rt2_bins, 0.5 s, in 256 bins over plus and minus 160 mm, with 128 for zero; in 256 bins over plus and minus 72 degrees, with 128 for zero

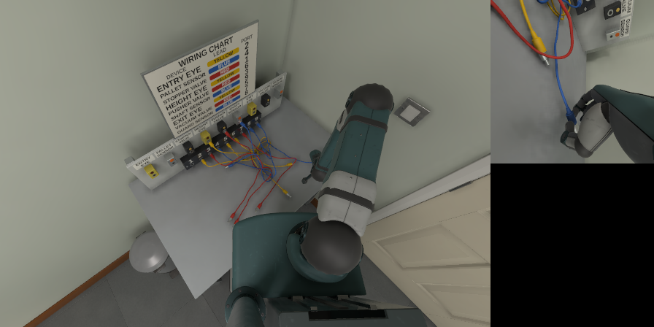R 494 -207 23, 13 -51 -85, 98 17 5, 3, tips 18 33 106, 19 59 108, 7 43 66. Camera 5 171 941, 47 -1 -88, -2 -100 0

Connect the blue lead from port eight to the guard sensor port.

0 170 127 150 114 145 151 255 128 129 128 128 127 128 128 129 126
